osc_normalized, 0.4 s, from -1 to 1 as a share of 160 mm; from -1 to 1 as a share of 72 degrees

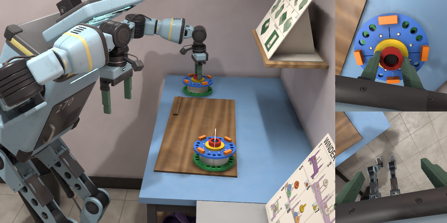R 410 -175 313, 0 0 -100, 0 -100 0, 110. L 331 723 89, 1 0 -100, -56 83 -1, 40. Base. Camera 1046 -1215 841, -38 83 -42, 91 41 0

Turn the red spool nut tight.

[0.000, 0.000, 0.000, 0.000, 0.000, 0.000, -1.00, 0.002, 0.003, 0.003, -0.005, -0.003, -0.002, 0.06, 0.000, 0.000, 0.000]
